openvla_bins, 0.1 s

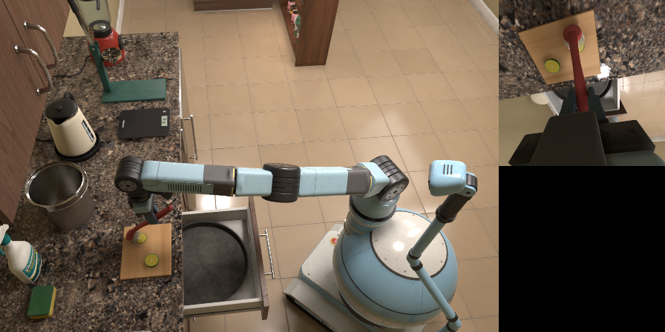R -315 167 1346, 12 64 76, -6 -76 65, 24. Camera 2237, 2 -61 -79

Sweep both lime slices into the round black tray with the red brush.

136 127 128 127 130 125 0
